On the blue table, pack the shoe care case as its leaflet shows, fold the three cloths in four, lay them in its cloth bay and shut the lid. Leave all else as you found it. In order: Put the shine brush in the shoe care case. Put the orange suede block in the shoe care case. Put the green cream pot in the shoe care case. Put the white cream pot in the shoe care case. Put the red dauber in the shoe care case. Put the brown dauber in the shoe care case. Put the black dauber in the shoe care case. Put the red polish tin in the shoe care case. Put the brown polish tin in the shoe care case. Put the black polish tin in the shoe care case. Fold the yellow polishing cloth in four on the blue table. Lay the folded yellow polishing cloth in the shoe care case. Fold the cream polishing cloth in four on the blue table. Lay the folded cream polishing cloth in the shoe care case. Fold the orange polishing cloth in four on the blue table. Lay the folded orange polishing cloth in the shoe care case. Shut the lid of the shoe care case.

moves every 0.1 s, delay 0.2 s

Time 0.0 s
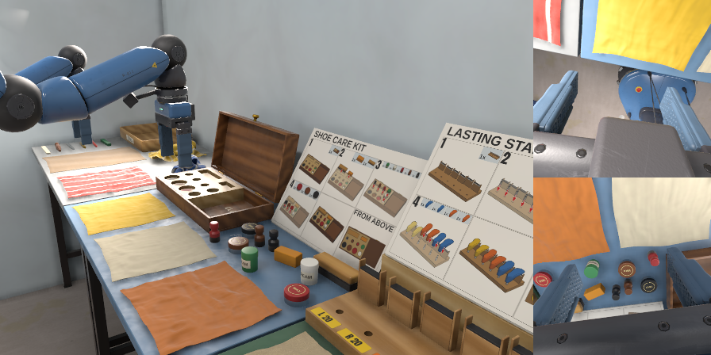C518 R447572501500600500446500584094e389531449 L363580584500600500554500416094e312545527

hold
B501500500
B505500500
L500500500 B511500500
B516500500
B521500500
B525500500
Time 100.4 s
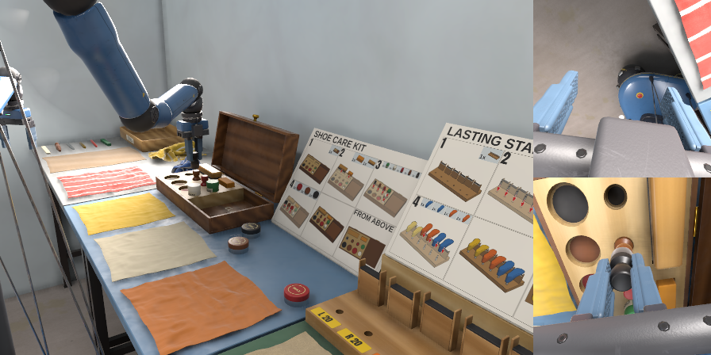C518 R437607628500600500584500554023e415553551 L287598635500600500598500479094e292563558

R489513518
R494516509
R498516503
R500513501
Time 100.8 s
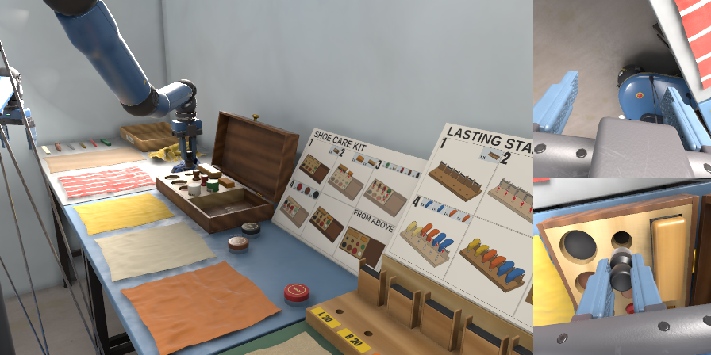C518 R430611639500600499584500554023e413545561 L287598635500600500598500479094e292563558

R500507500
R500502500
hold
hold
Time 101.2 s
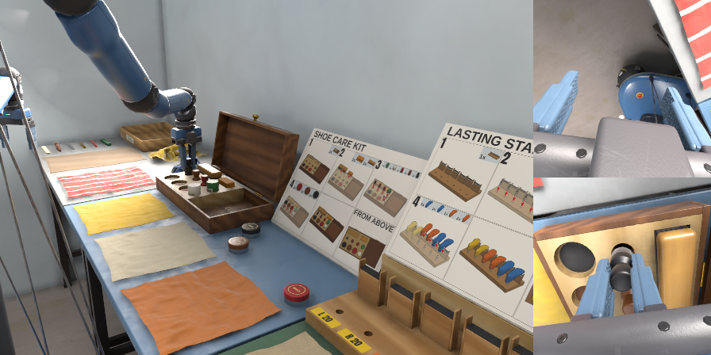C518 R430616640500600500584500554023e413543563 L287598635500600500598500479094e292563558

hold
R500501500
R500504500
R500505500
R500505500
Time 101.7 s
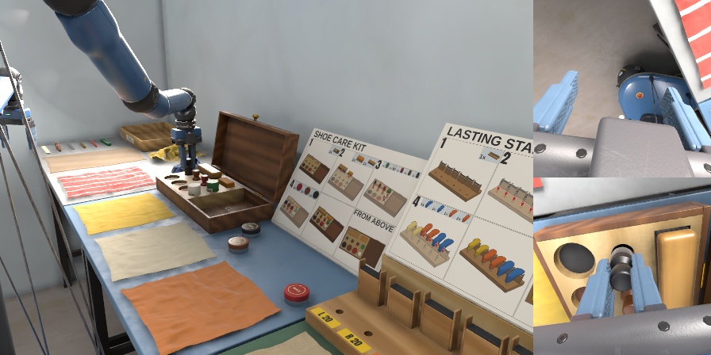C518 R429617640500600500584500554023e413543563 L287598635500600500598500479094e292563558

R500505500
R500504500
R500504499
R500505499
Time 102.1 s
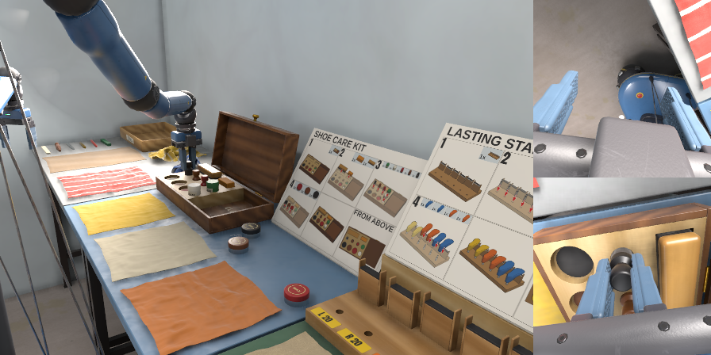C518 R429619640500600500584500554023e414542564 L287598635500600500598500479094e292563558

R500505500
R500505500
R500505500
R500504500
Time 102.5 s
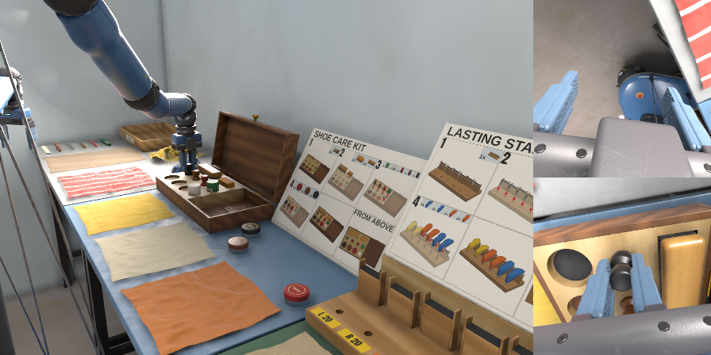C518 R429622640500600500584500554023e414542564 L287598635500600500598500479094e292563558

R500504500
R500505499
R500506499
R500501501
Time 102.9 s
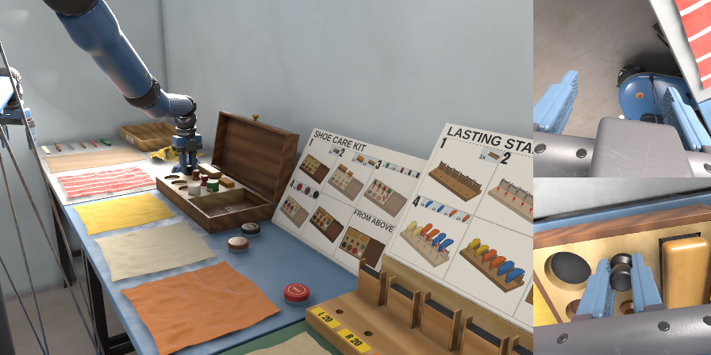C518 R430623640500600500584500554023e414540565 L287598634500600500598500479094e292563558

R500501500
hold
hold
hold
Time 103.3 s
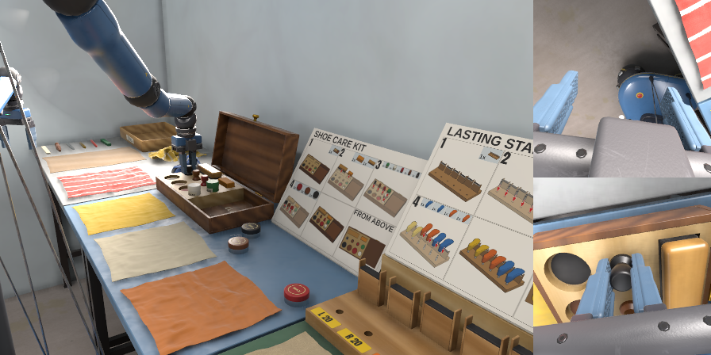C518 R430623640500600500584500554023e414540565 L287598635500600500598500479094e292563558

hold
R500501499500500500511
hold
hold
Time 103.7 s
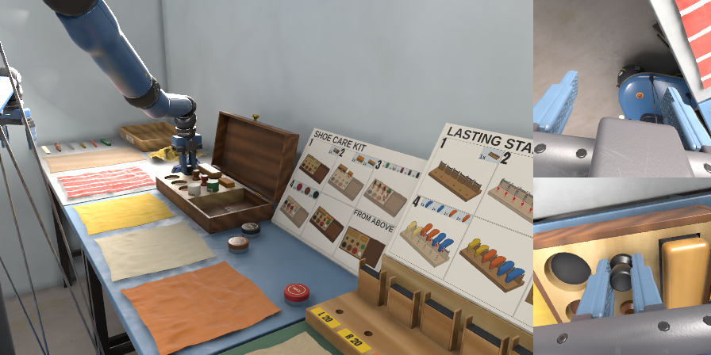C518 R429623640500600500584500554023e414541565 L287598634500600500598500479094e292563558

hold
hold
hold
hold
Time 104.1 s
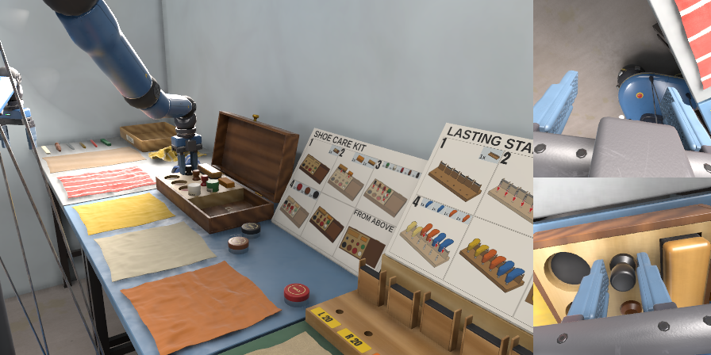C518 R429623640500600500584500554034e414541565 L287598635500600500598500479094e292563558

hold
R500486500
R501474498
R506475487
R512482473
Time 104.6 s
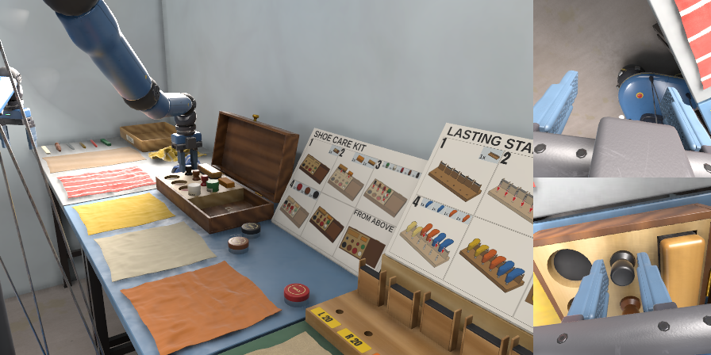C518 R430619640500600500584500554034e414542564 L287598635500600500598500479094e292563558

R517490463
R519496458
R520499456
R520500455499500500504
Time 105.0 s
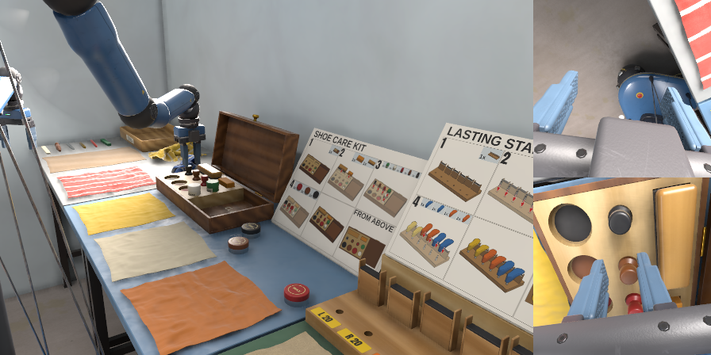C518 R435613628500600501584499554034e414552552 L287598635500600500598500479094e292563558

R520501456
R520501456499500500508
R520501456
R520502456500500500503
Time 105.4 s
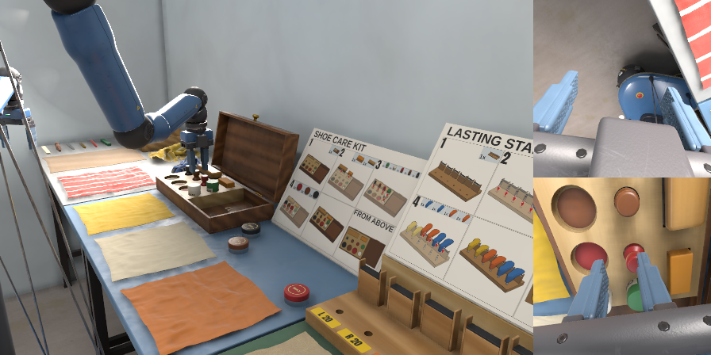C518 R444612608500600500584500554039e414562536 L287598635500600500598500479094e292563558

R520502457
R519502457499500500503
R519502457
R520503458500500500503
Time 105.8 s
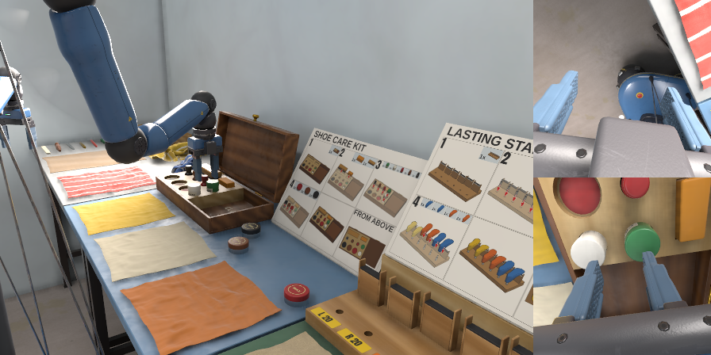C518 R453613589500600501584500554048e413567522 L287598635500600500598500479094e292563558

R520503457
R519503457499500500503
R520503457
R520503457499500499504
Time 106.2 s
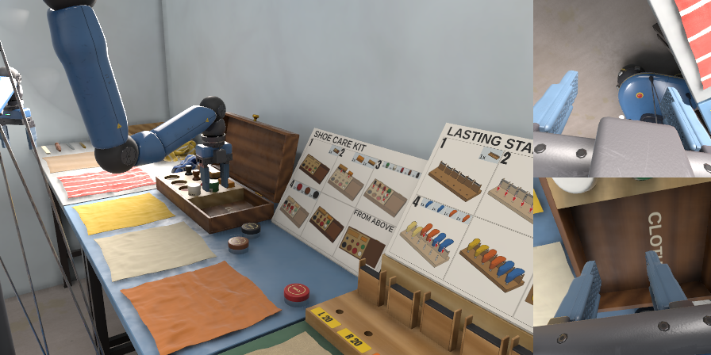C518 R461614570499600501584500554054e411570511 L287598635500600500598500479094e292563558

R520504457
R519504457500500500503
R520503458
R520504458499500500503
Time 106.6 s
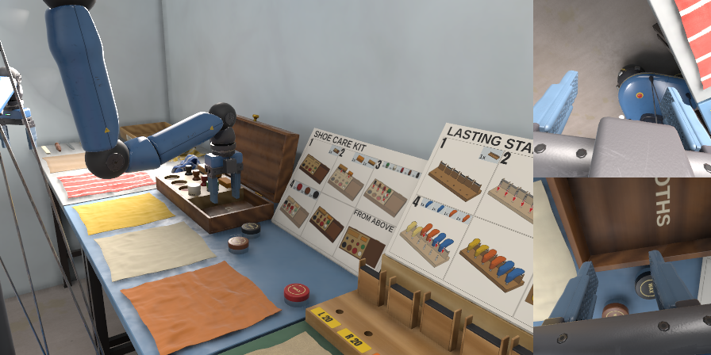C518 R470616551500600500584500554061e408571504 L287598635500600500598500479094e292563558

R521504457
R520503457499500499503
R520503458
R520504458
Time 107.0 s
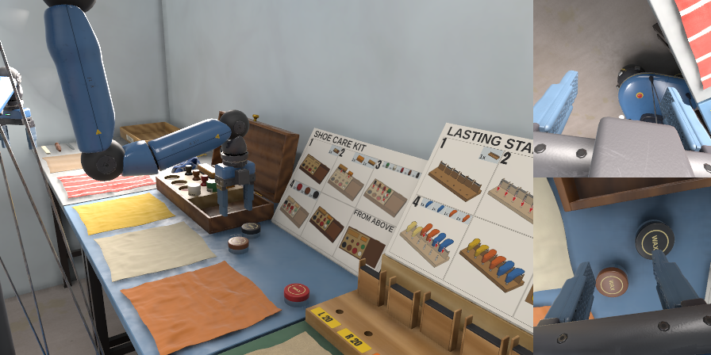C518 R479617532500600500584500554067e407571501 L287598635500600500598500479094e292563558

R521503457500500500500
R521502457
R521502458
R521503458
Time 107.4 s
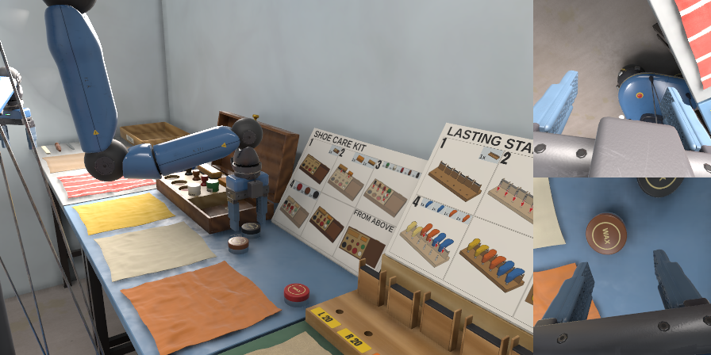C518 R487619513500600501584500554067e409571500 L287598635500600500598500479094e292563558

R521502458
R521502458
R521502458
R521503457
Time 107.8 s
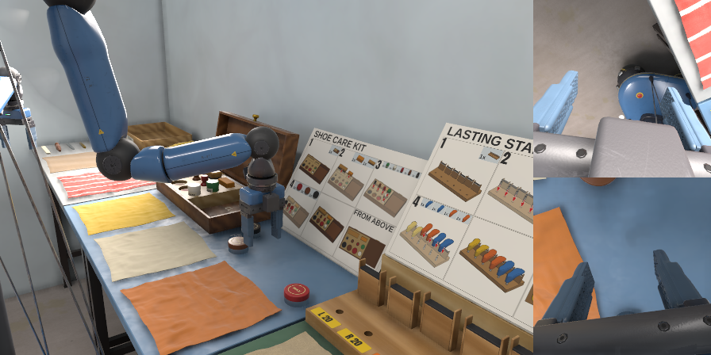C518 R496620495500600501584500554067e416570498 L287598635500600500598500479094e292563558

R521504457
R521505458
R520506460
R519509464
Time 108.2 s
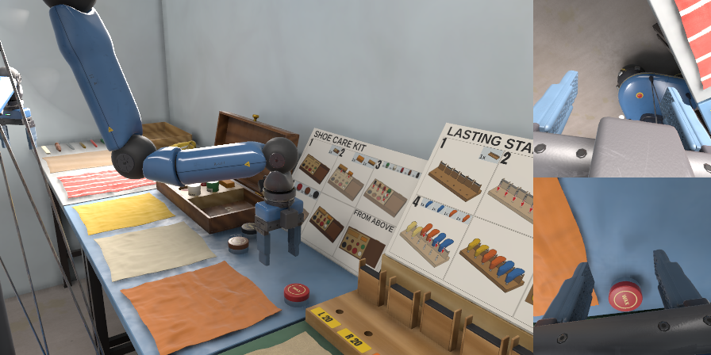C518 R506622476500600501584500554067e426567493 L287598635500600500598500479094e292563558

R514515473
R508520484
R503520493
R501517498
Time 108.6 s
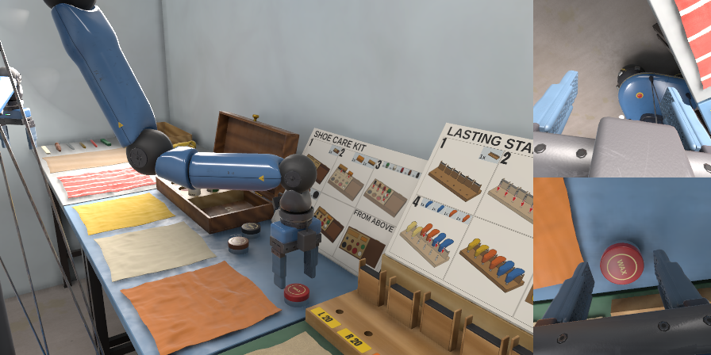C518 R513628462500600501584500554067e437563487 L287598634500600500598500479094e292563558

R500509500
hold
R500500500
hold
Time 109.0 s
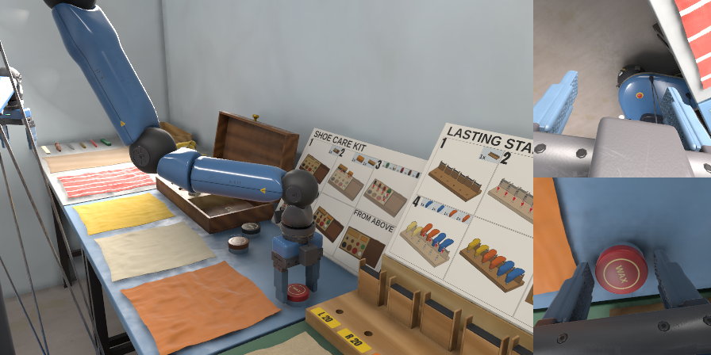C518 R513634461500600500584500554067e439562485 L287598635500600500598500479094e292563558

R500500500500500500460
R500499500500500500460
R500499500500500500460
R500500500500500500460
R500500500500500500490
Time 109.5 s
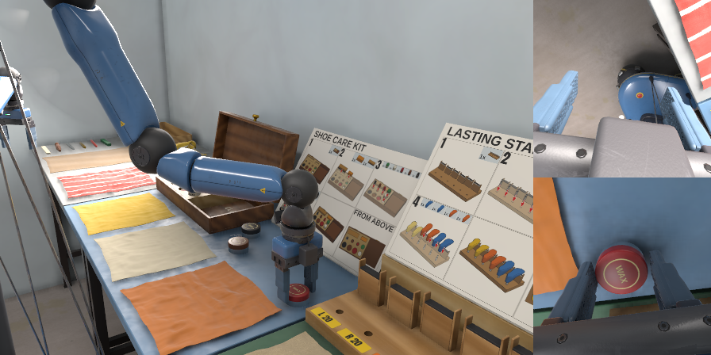C518 R513633461500600500584500554053e438562486 L287598635500600500598500479094e292563558

R500500500500500500490
R500500500500500500490
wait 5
R499490501
R498480503
R494477510
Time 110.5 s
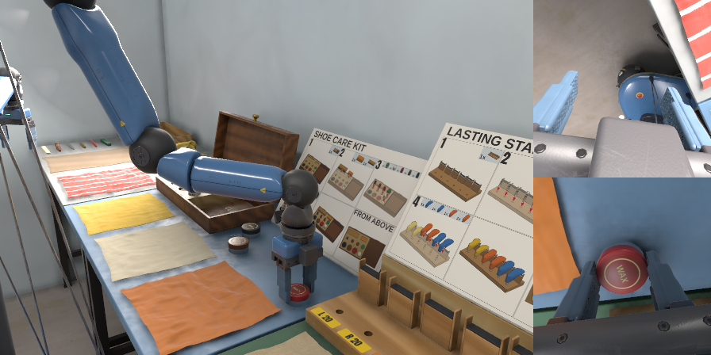C518 R513633461500600500584500554052e439562486 L287598635500600500598500479094e292563558

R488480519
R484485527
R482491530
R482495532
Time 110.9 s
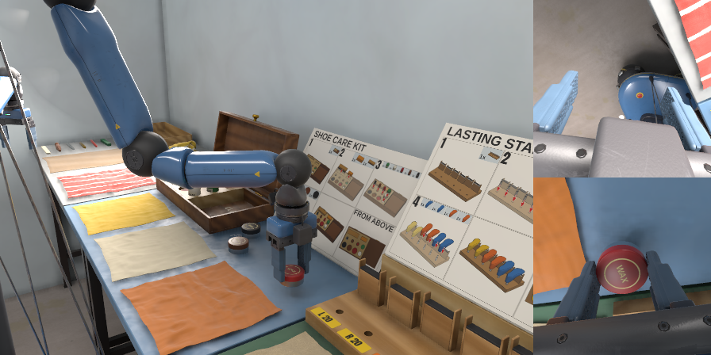C518 R510624467500600500584500554052e434564488 L287598634500600500598500479094e292563558

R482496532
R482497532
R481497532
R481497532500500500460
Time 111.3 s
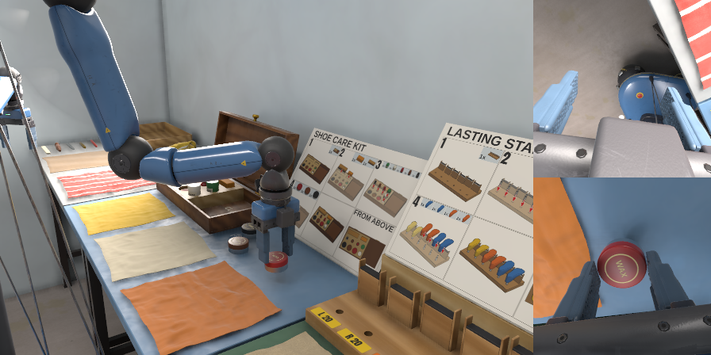C518 R502621481500600500584500554053e424568494 L287598635500600500598500479094e292563558

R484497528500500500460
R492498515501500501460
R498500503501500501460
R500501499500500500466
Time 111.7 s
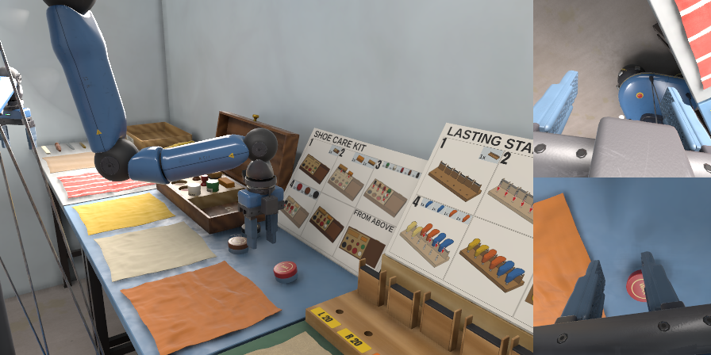C518 R494620494500600500584500554041e415570497 L287598635500600500598500479094e292563558

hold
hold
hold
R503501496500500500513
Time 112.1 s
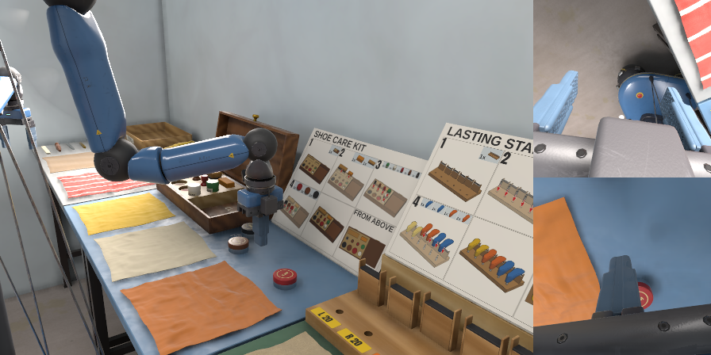C518 R494620494500600500584500554000e415570498 L288598634500600500598500479094e292563558

R507503491500500500532
R511505487
R513505485500500500540
R512505485500500500540
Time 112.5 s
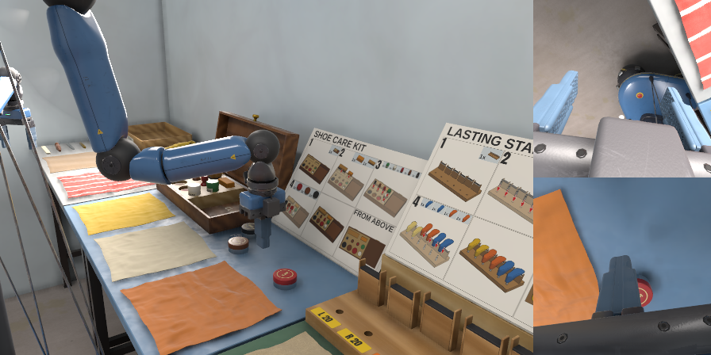C518 R496621491500600500584500554000e417570497 L287598635500600500598500479094e292563558

R512504486500500500540
R510504488500500500529
R509503490500500500524
R507503491
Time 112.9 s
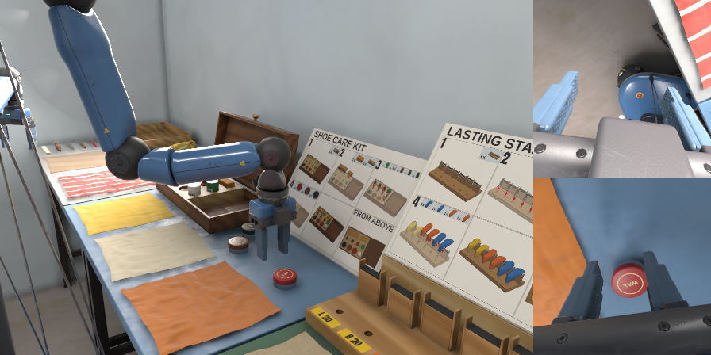C518 R502623485500600500584500554053e422569495 L287598635500600500598500479094e292563558

R506502492
R503501496
hold
hold
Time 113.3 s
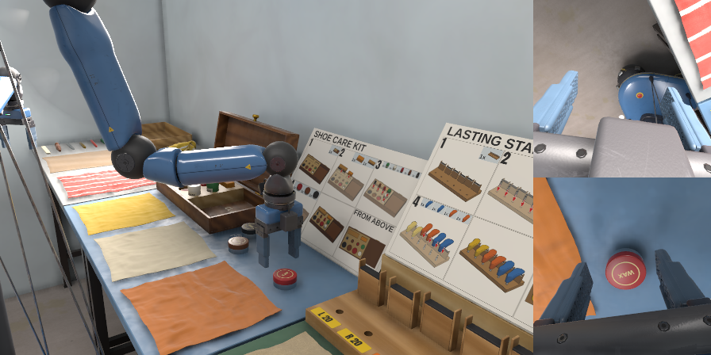C518 R505625481500600500584500554070e426568494 L287598635500600500598500479094e292563558

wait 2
R503503495
R506506490
R507510489
R506514491
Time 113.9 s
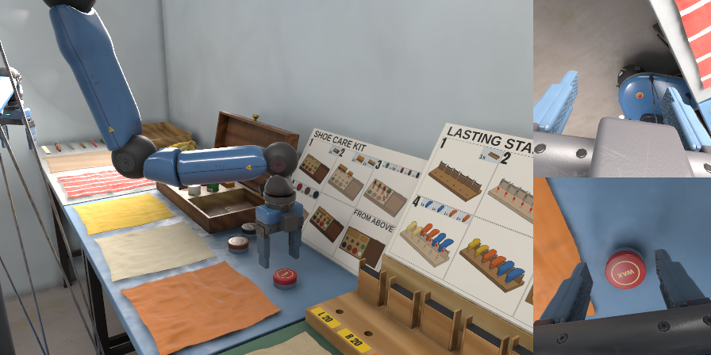C518 R505625481500600500584500554070e427567494 L287598635500600500598500479094e292563558

R504515495
R502514498
R500511500
R499509500
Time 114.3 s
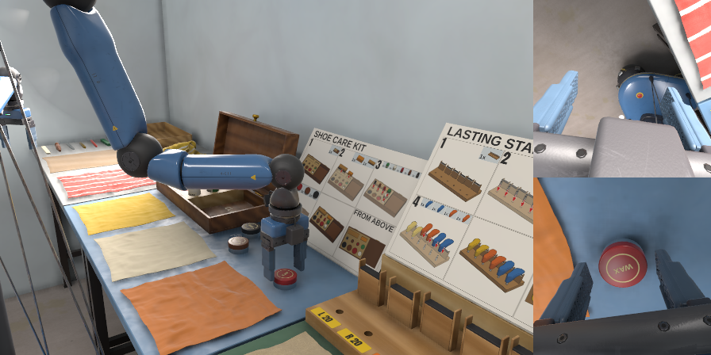C518 R508631477499600500584500554070e430566492 L287598634500600500598500479094e292563558

hold
R500501500
hold
R500500500
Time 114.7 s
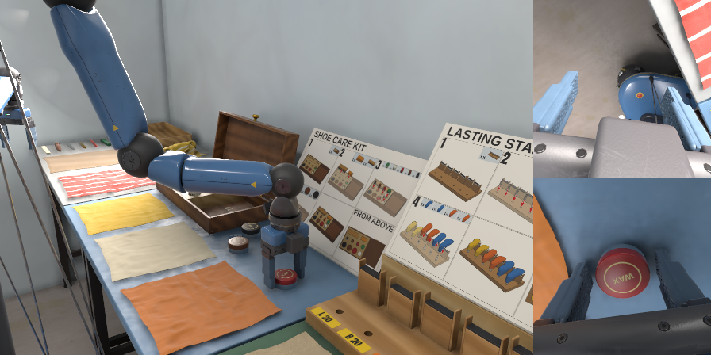C518 R508635477500600500584500554070e430566492 L287598635500600500598500479094e292563558

R500500500500500500495
hold
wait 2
R500499500500500500495
hold
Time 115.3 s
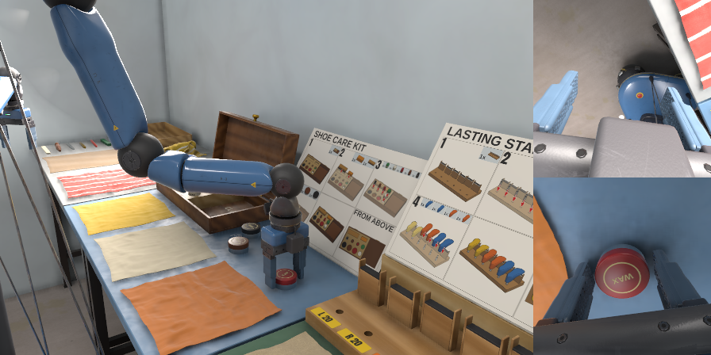C518 R508635477500600500584500554065e430566492 L287598635500600500598500479094e292563558

R500500500500500500495
hold
R500500500500500500495
hold
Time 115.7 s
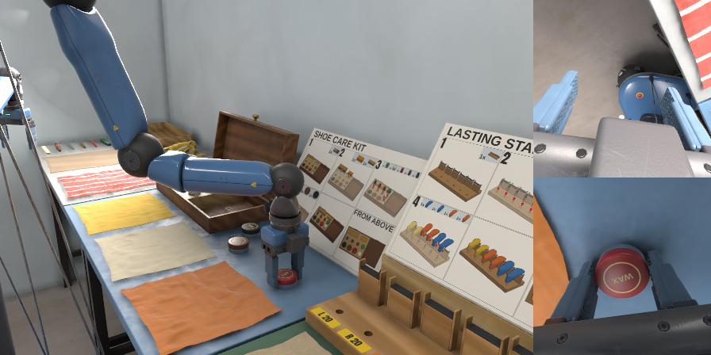C518 R508635477500600500584500554056e430566492 L287598635500600500598500479094e292563558

R500500500500500500495
hold
R500500500500500500495
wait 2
R500496500
R499491500
R499488501
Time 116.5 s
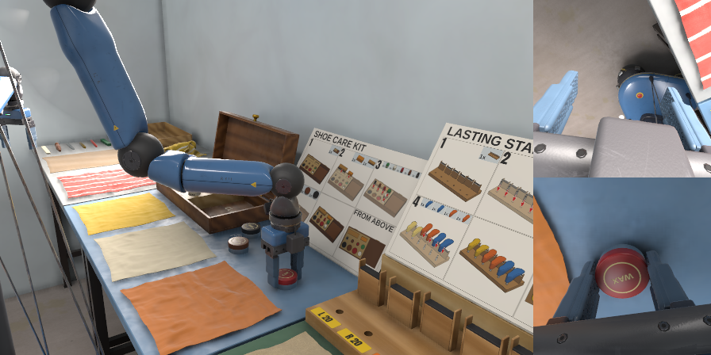C518 R508635477500600500584500554052e430566492 L287598635500600500598500479094e292563558

R498487503
R496489506
R494492509
R493495512
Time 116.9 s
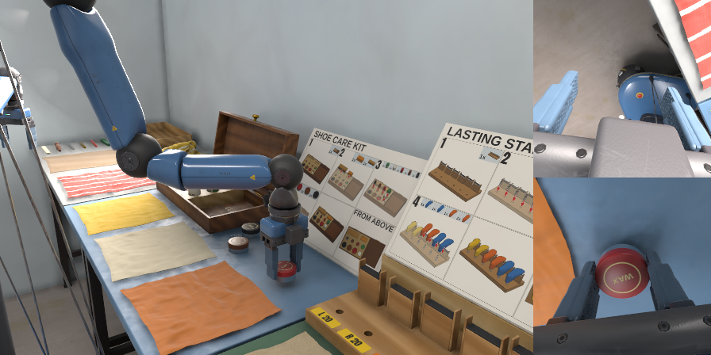C518 R507630478500600500584500554052e429567493 L287598635500600500598500479094e292563558

R492496513
R493497512
R493498512
R492499512
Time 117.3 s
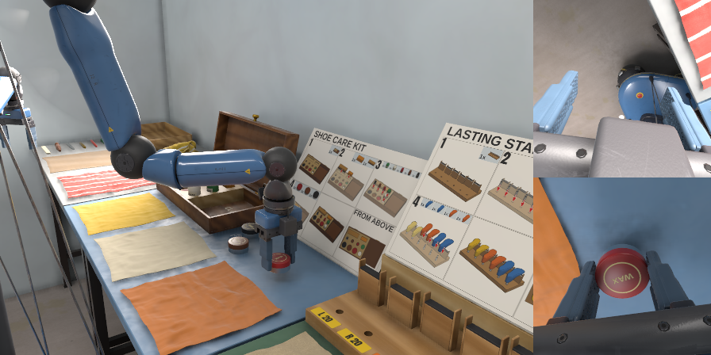C518 R504628483500600500584500554052e426568494 L287598635500600500598500479094e292563558

R492499512
R492499512
R494499510
R497500506
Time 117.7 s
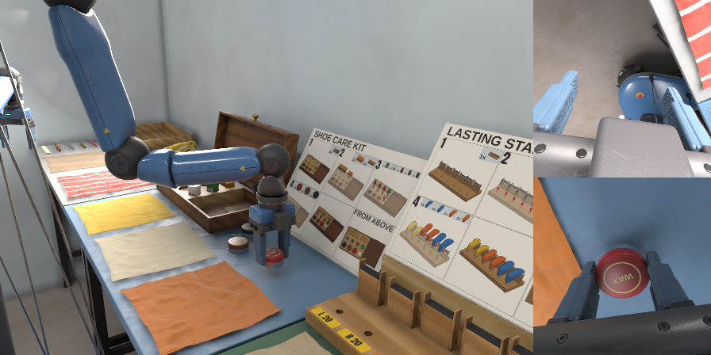C518 R501627488500600500584500554052e422569496 L287598635500600500598500479094e292563558

R499500502
hold
hold
R496498507
R491496515
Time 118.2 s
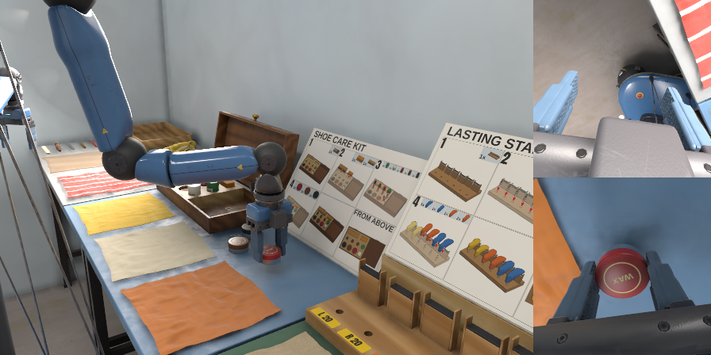C518 R499627491500600500584500554052e420569497 L287598635500600500598500479094e292563558

R487495520
R486495523
R485495525
R485495525
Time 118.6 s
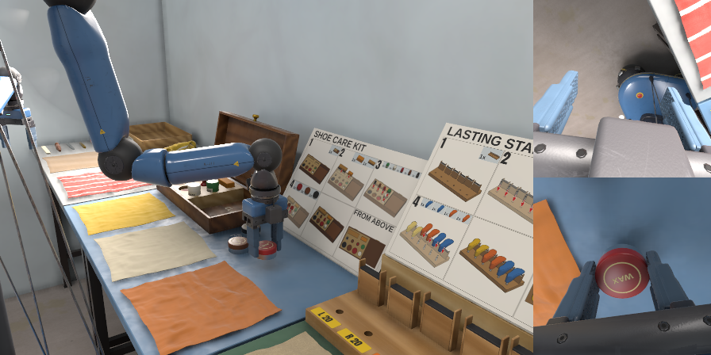C518 R496626496500600500584500554052e416570498 L287598635500600500598500479094e292563558

R485495525
R484495526
R484495526
R484495526
